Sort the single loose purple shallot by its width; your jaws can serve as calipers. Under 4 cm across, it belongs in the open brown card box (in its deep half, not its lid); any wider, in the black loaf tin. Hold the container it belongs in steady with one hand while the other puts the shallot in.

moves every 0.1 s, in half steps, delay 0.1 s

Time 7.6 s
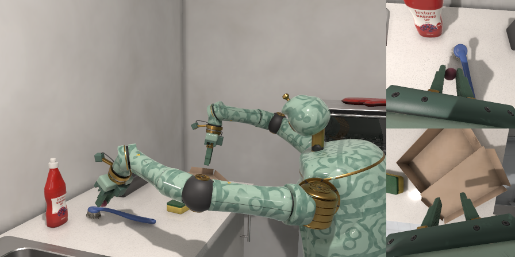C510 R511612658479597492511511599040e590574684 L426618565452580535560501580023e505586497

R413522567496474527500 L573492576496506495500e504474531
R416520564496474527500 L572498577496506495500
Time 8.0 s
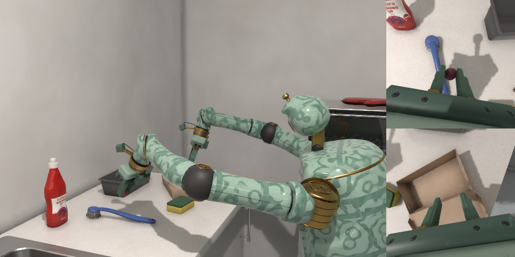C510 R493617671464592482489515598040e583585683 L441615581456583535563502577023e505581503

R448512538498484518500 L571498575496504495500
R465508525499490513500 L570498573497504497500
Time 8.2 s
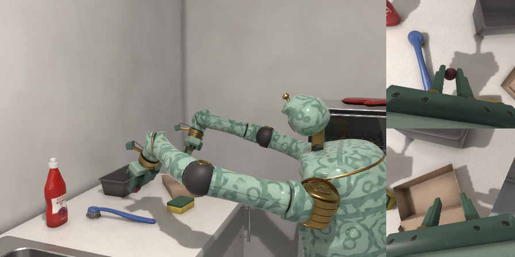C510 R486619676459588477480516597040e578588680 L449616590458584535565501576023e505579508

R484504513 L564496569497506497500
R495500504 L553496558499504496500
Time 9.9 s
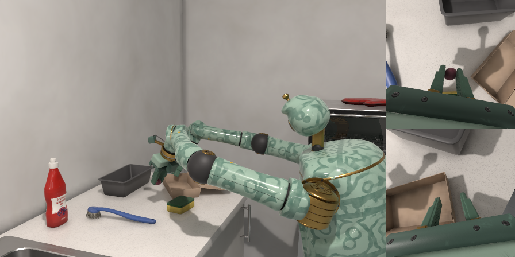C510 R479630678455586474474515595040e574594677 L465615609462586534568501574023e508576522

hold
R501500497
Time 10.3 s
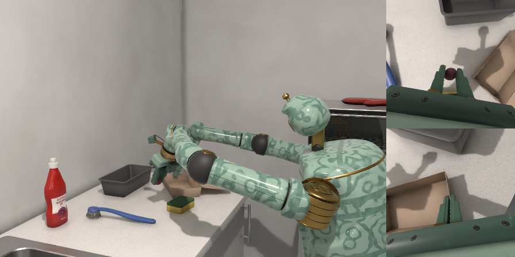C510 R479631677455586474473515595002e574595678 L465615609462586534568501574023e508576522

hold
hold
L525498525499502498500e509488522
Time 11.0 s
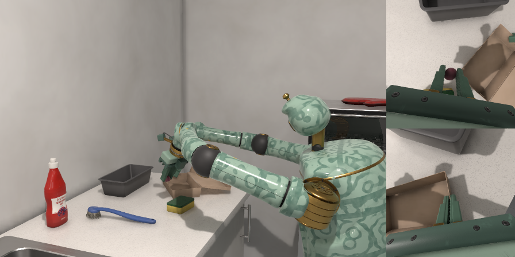C510 R479631677455586474474515595002e574595678 L475615620464587534570501572023e511574530

L572512583496506495500
L557532572
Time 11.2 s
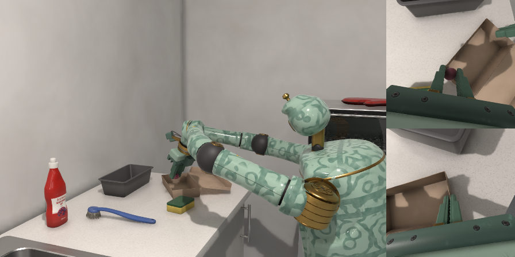C510 R479631677455586474473515595002e574595678 L483616629467588533571501570023e514574538

R500500500 L538550558499504498500
L516564539
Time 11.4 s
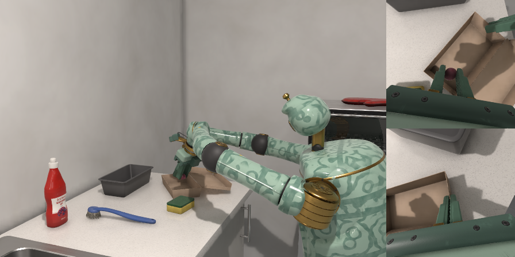C510 R479631677455586474474515595002e574595677 L488620637468589532572501569023e518576547

L501570525
L493560516
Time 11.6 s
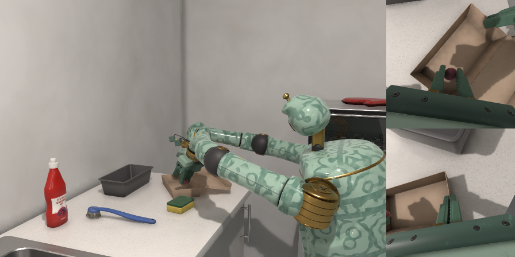C510 R479631677455586474474515595002e574595677 L489627640469589532573500569023e520580551

L493542509
L497520503
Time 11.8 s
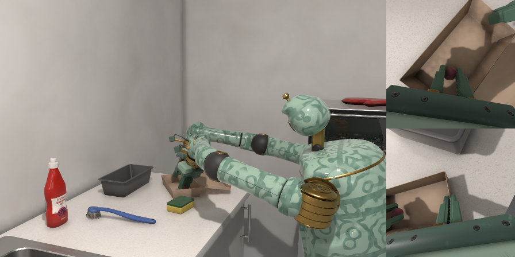C510 R479631677455586474473515595002e574595677 L488633642469589533573500569023e520584553

L500506500e501496497
hold
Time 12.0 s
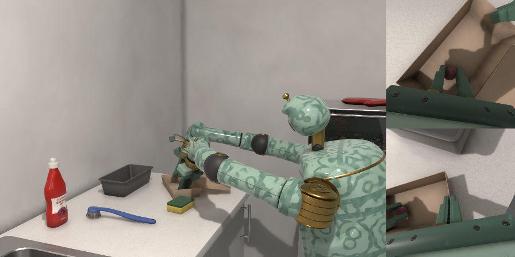C510 R479631677455586474474515595002e574595677 L488634642469589533573500569023e520586553

hold
L499502498500500500520
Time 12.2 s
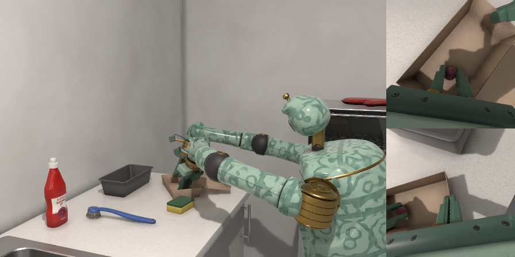C510 R479631677455586474474515595002e574595677 L488634642469589533573500569023e520585553

hold
hold
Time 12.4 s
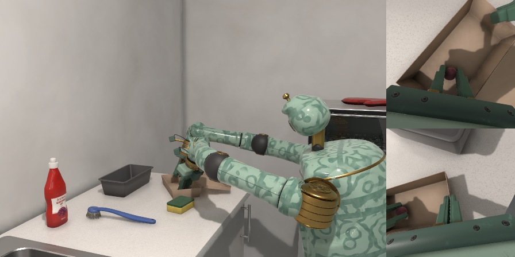C510 R479631677455586474474515595002e574595677 L488635642468589533573500569037e520585553

L502500499
L504494499
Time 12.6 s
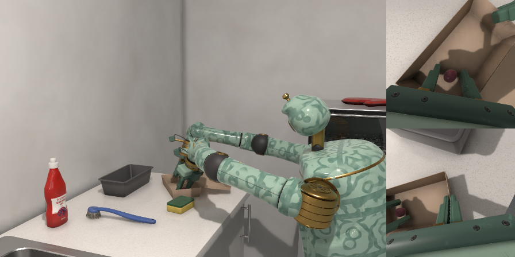C510 R479631677455586474473515595002e574595677 L488635642469589533573500569043e520585553

L504472494
L509446490
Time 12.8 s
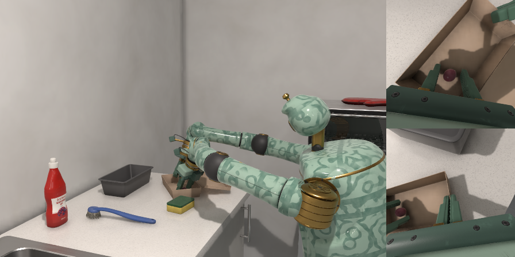C510 R479631677455586474473515595002e574595677 L488634642469589533573500569043e520585553

L512424487
L516416485
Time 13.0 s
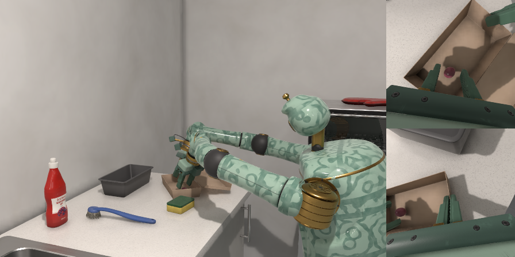C510 R479631677455586474473515595002e574595677 L489627641469589533573500569043e520582552

L514422486
L510432487
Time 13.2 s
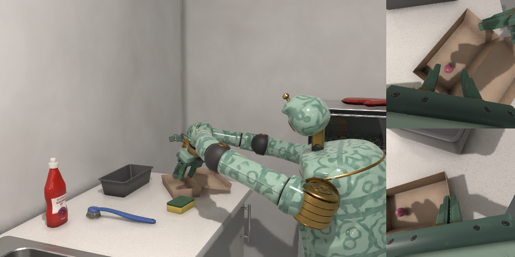C510 R479631677455586474473515595002e574595677 L491618639469589533573500568043e520577550

L507448491
R500500500500500500530 L506464493
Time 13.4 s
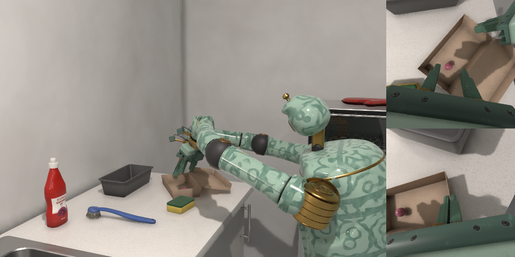C510 R479631677455586474473515595002e574595677 L491612638469589533573500569043e521574549

L505482496
hold
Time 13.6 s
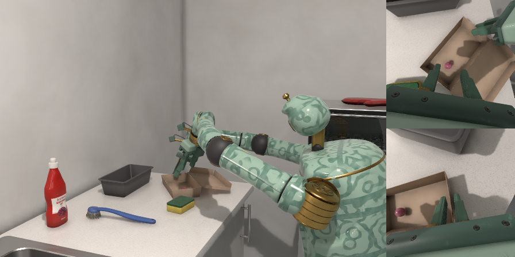C510 R479631678455586474473514595030e573595677 L492609638469589533573500569043e521572549

hold
R504492500
R509466505
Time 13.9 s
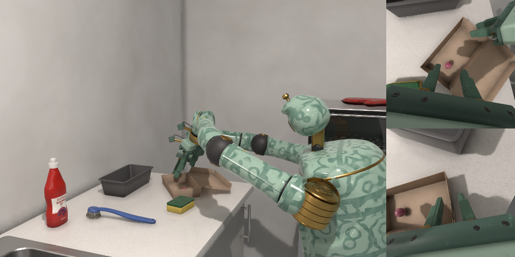C510 R478632678455586474473515595032e573595677 L492609638469589533573500569043e521571549

R515436511
R519418516
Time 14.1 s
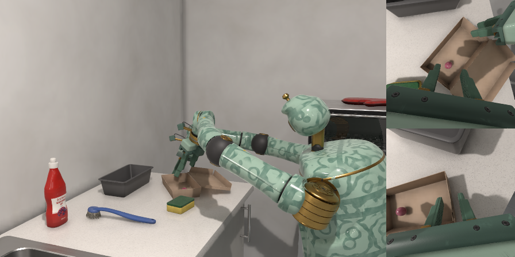C510 R479629678455586474473515595032e574594678 L492609638469589533573500569043e521571549

R519418516
R515434511
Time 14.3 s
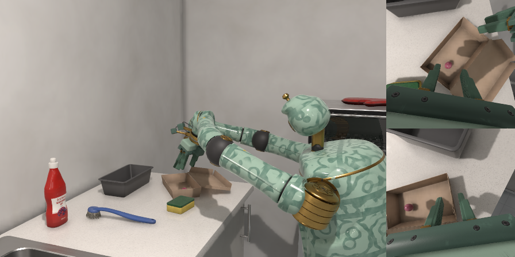C510 R481620680455586475474515595032e575590678 L492609638469589533573500569043e522571549

R512454508
R506476504
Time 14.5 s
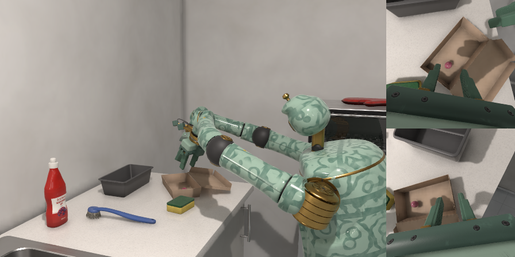C510 R483613681455586474474515595032e575586677 L492609638469589533573500569043e522571549

hold
hold
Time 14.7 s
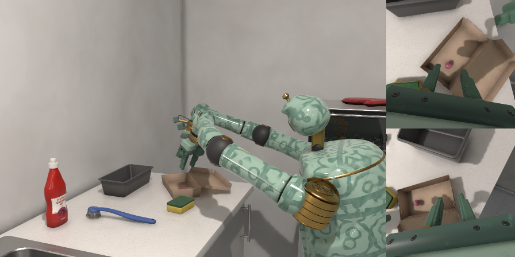C510 R483610682455586474474515595032e574585677 L492609638469589533573500569043e521571549

hold
hold
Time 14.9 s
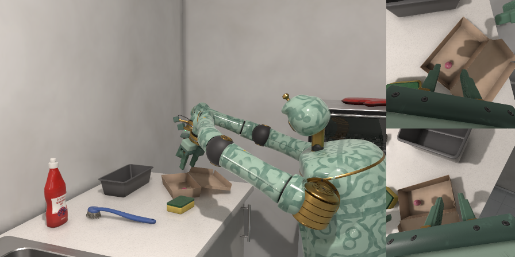C510 R483610682455586474474515595032e574585676 L492609638469589533573500569043e521571549

hold
hold
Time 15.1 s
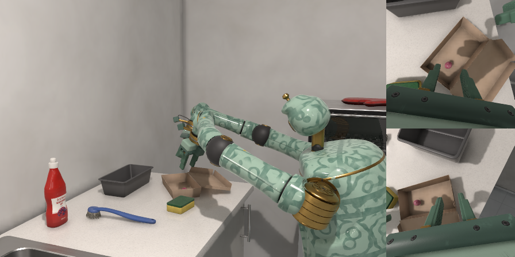C510 R483610682455586474474515595032e574585676 L492609638469589533573500569043e521571549

hold
hold
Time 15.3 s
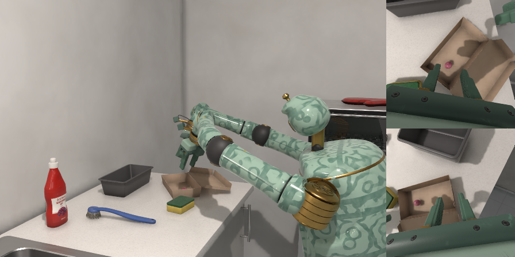C510 R483610682455586474474515595032e574585676 L492609638469589533573500569043e521571549

hold
hold
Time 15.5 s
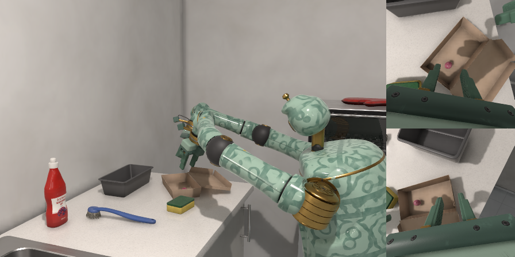C510 R483610682455586474474515595032e574585676 L492609638469589533573500569043e521571549

done
